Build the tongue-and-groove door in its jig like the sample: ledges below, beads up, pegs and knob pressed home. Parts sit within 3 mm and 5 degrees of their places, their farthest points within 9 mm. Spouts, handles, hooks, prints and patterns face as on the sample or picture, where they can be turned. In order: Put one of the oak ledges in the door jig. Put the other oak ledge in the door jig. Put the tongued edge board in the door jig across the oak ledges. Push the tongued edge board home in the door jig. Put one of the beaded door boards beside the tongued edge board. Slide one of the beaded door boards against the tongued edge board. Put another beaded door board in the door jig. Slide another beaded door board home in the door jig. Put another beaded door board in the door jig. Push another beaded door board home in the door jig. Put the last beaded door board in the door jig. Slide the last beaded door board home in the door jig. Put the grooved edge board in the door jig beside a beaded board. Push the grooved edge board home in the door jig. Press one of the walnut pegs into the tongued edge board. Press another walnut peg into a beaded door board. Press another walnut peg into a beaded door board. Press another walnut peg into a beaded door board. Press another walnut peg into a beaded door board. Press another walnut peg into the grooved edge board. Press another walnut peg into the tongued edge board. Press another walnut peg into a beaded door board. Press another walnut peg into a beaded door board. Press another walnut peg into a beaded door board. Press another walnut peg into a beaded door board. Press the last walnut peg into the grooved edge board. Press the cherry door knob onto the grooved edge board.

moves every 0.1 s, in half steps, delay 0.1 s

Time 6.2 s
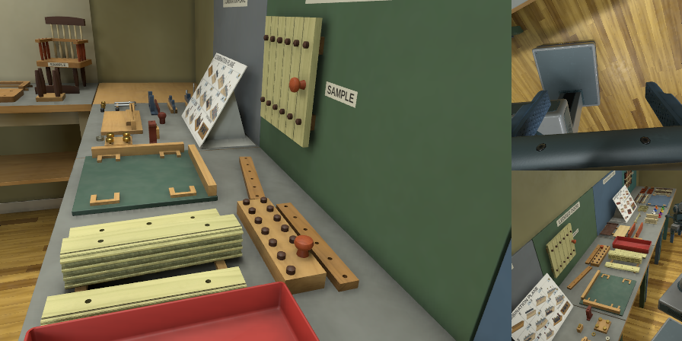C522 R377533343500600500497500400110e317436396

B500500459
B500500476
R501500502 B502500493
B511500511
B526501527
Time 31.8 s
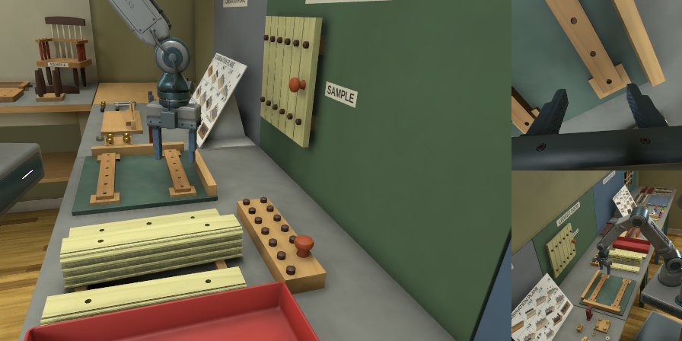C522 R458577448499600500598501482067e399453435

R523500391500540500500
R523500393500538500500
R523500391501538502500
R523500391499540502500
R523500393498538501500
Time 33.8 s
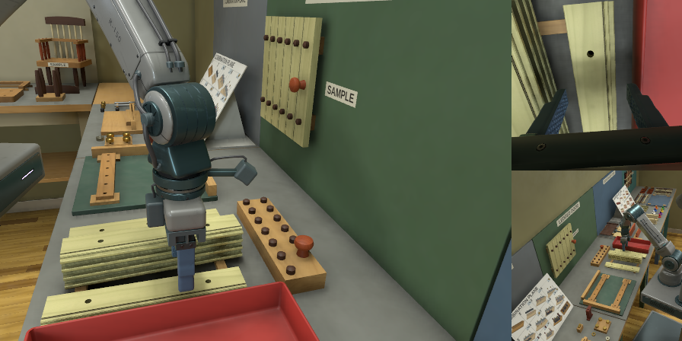C522 R476585363498600502531503405067e425469405

R501514502498500499500
R499528502
R499538502498502499500
R498536501
R499534502
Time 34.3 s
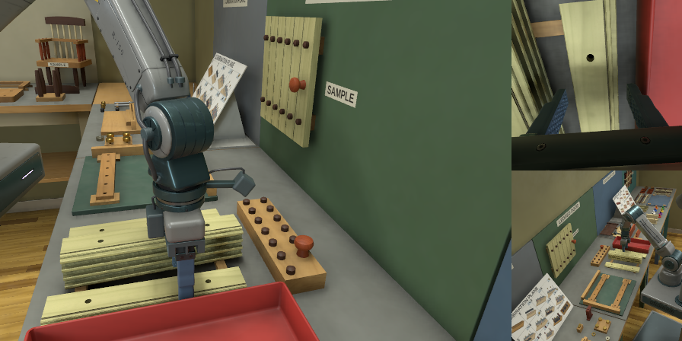C522 R476591363499600500530501405067e428472405

R501528502
R500516500499500498500
hold
hold
hold
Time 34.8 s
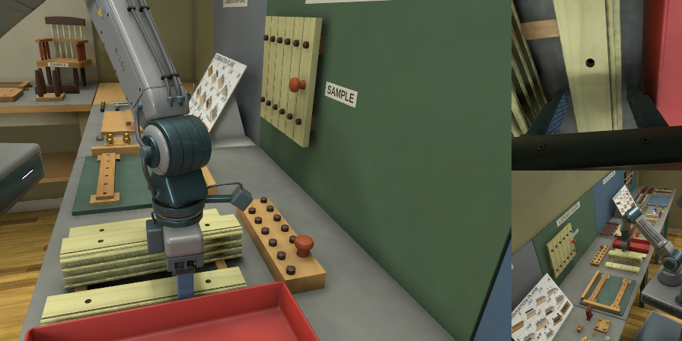C522 R476595364500600500530500405067e429474404

R502500499500500500470
hold
R500500500
hold
R500496500
R500480500
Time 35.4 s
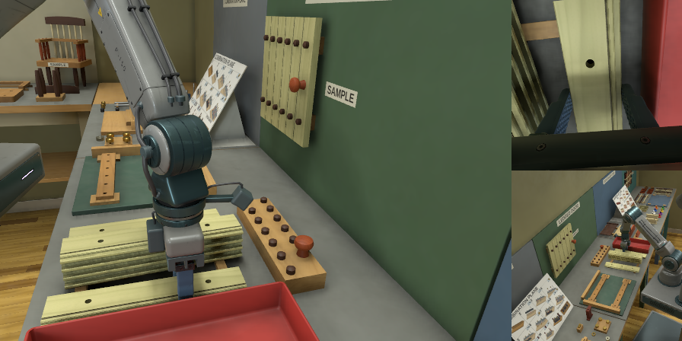C522 R476595364500600500530500405055e429474404

R498458501
R497430503
R497410511e462456526
R489406532
R481418557
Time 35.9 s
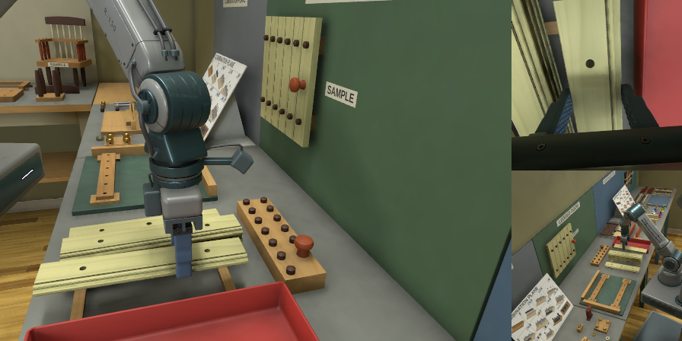C522 R475577367500600500530500405055e420464409

R473446581
R470472596
R468492605501498502500
R468498605e459480552
R467500603
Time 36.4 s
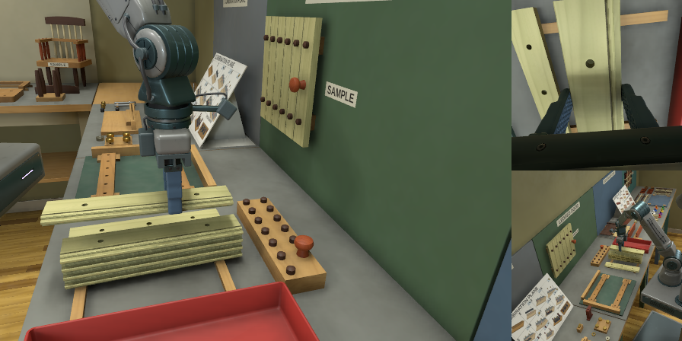C522 R468569389500600500531500405055e409455418

R468500605
R466500606
R466500606
R466500606
R467500603e462494542
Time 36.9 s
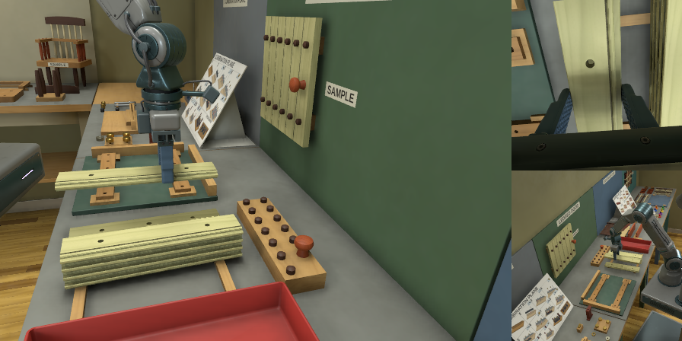C522 R458569420500600500531500405055e395450432

R467498603
R468498605
R466500606
R466500606
R466500606
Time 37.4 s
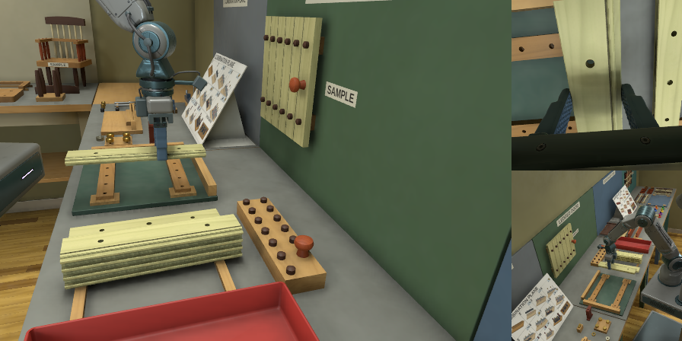C522 R450569445500600500530500405055e387450440

R467500603501498502500
R467500603e471512544
R467498603
R466498606
R467498603
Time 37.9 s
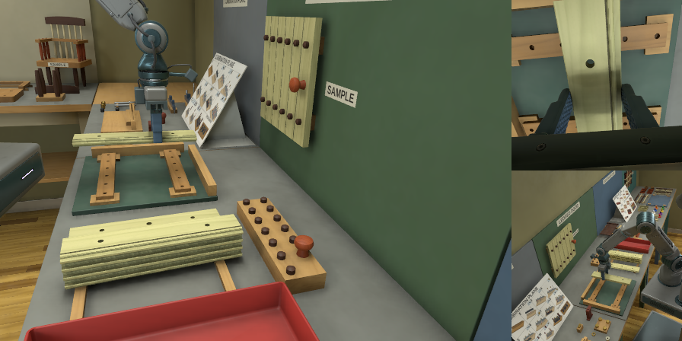C522 R440569475499600500531500405055e378453452

R467502603
R469510601
R474532584
R480554562
R489556534e505536540
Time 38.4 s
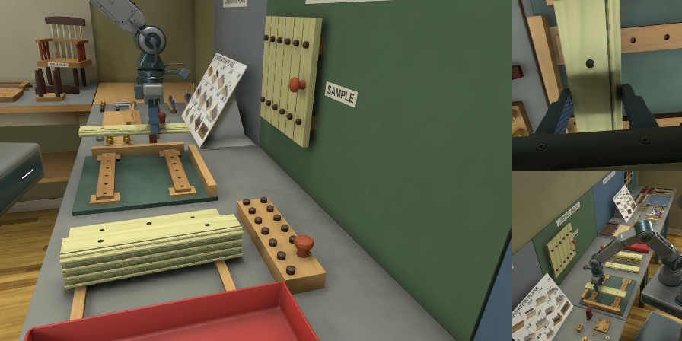C522 R433576499499600500531500405055e375460464

R495544512
R500522500
R501508498
hold
hold
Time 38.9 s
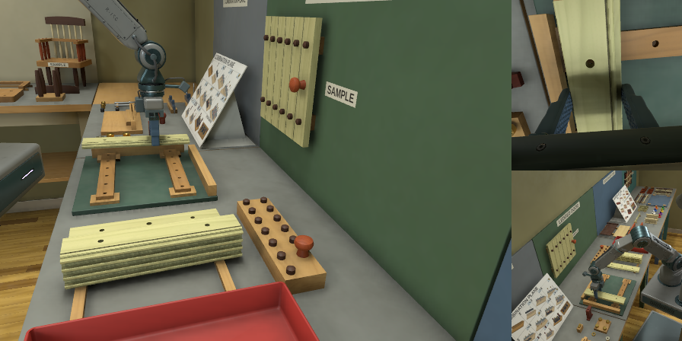C522 R432582500499600500531500405055e376464468

R501510502
R501524502
R501530502
R501528502
R501524502
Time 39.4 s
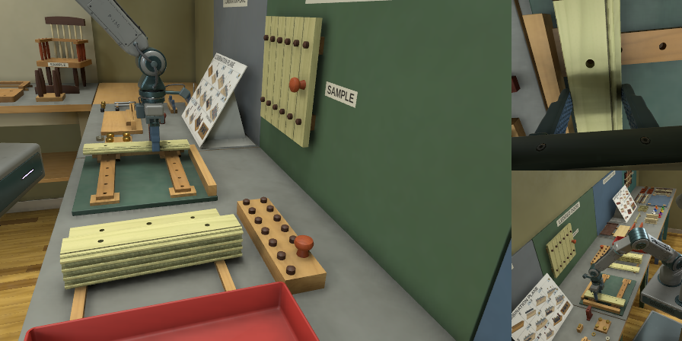C522 R432588501499600500531500405055e378467470

R501520502
R504512505
R506504507
R506500505
R502502501500500500510
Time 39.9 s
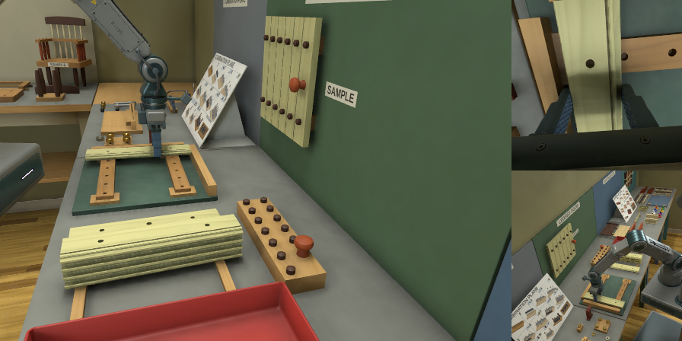C522 R433591502499600500531500405055e380469471

R502502501500500500505
hold
hold
hold
R493498496504500501500
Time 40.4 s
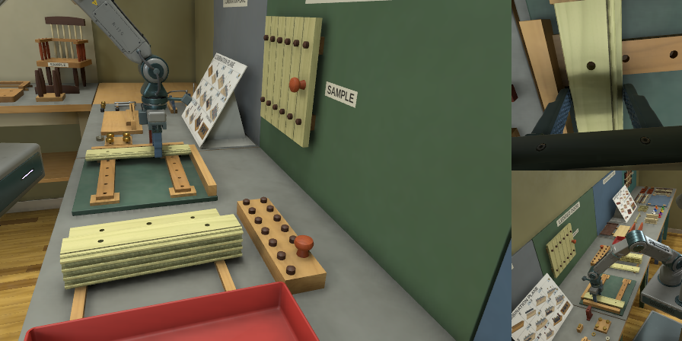C522 R433591502499600500531500405060e380469472

R486496494511500503500
R474494491516500506500
R468492489521500507500
R463492488523500506500
R465492487523500506500
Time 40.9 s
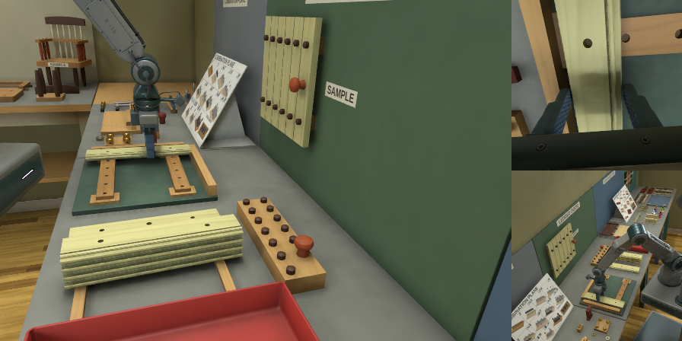C522 R427590500496599513531513406060e383464465

R474494489516500506500
R482496495512500505500
R489498505
R492498515
R495500518
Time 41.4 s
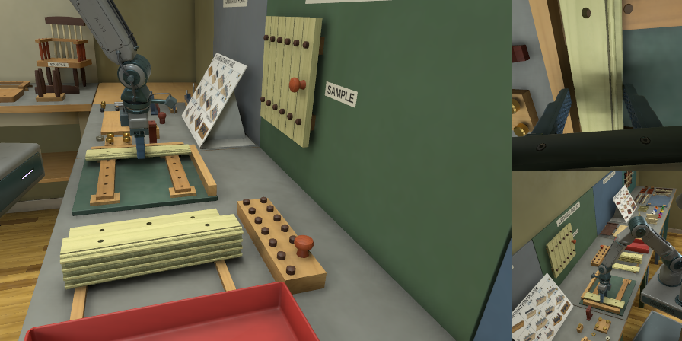C522 R422589499492597524530525408060e387458456

R496500516
R498500513
R497500511
R498500507
hold
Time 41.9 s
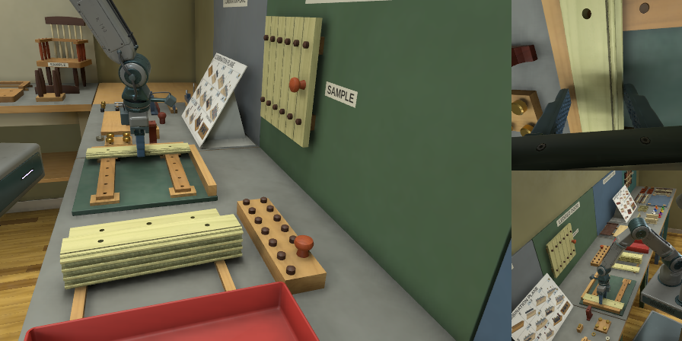C522 R421589502492597523530525408061e386459458

hold
R502500499
R502496493
R504480486
R509466474500500500508
R524468445498500499500e494478473
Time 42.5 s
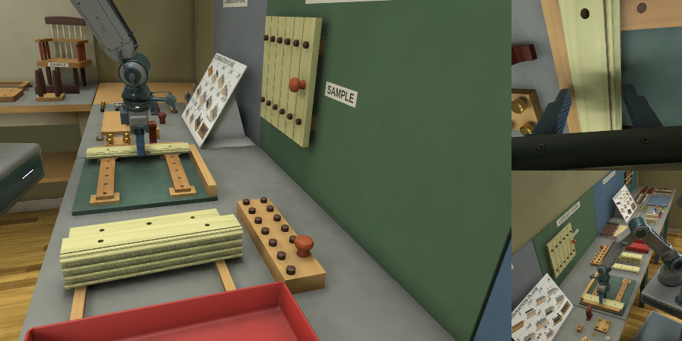C522 R422586500492597524530525408061e385457455

R538482416496498499500e505482467
R546488399494500500500e516484462
R547490395493500498500e518486462
R546488393493498498500e519486463
R548490392493498498500e519490465
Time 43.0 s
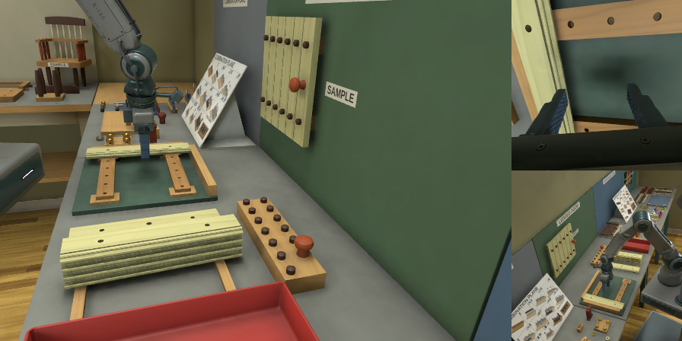C522 R431581480493598520531521407068e387453447

R549490394493498498500
R546490393493498498500
R546490393493500498500
R547490395493500498500
R549488394493498496500
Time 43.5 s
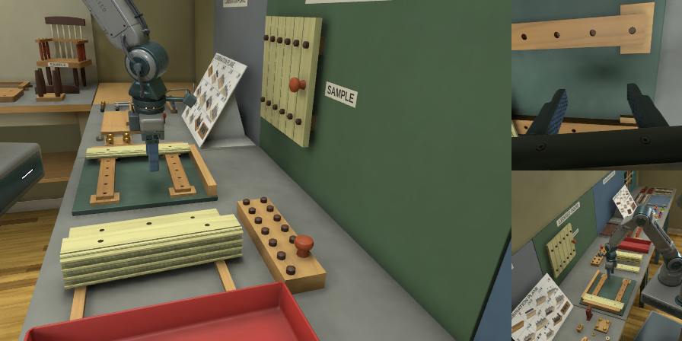C522 R444579452495599514532515407068e393451437

R549488394493498496500
R546488393493500498500e525506478
R546490393491500498500
R547490395491498498500
R547488395493498498500
